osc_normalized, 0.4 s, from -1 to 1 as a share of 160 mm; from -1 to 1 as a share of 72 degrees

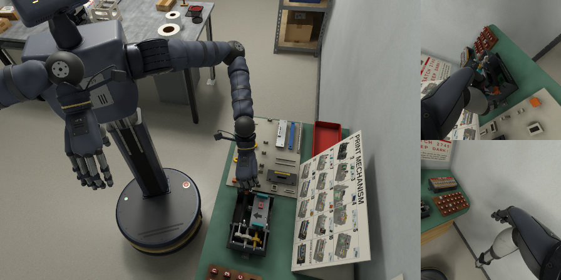R 432 71 476, 0 0 -100, 100 0 0, 96, tips 15 -12 123, 21 106 124, 4 106 125, -13 107 122, -28 104 102. L 370 445 86, 17 20 -97, -89 46 -6, 9, tips 15 -29 124, 15 -62 125, 6 -43 74, -10 -40 66, -22 -39 60. Base. Camera 861 269 1020, -61 7 -79, 22 97 -8

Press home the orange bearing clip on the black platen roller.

[0.000, 0.000, 0.000, 0.000, 0.000, 0.000, -1.00, 0.000, 0.000, 0.000, 0.000, 0.000, 0.000, 0.000, 0.000, 0.000, 0.000, 0.000, 0.000, 0.000, 0.000, 0.000, 0.004, 0.002, 0.129, 0.000, 0.000, 0.000, 0.75, 0.000, 0.000, 0.000, 0.001, 0.002, 0.000, 0.000, 0.000, 0.000, 0.000, 0.000, 0.000, 0.000, 0.000, 0.000, 0.000, 0.000, 0.000]
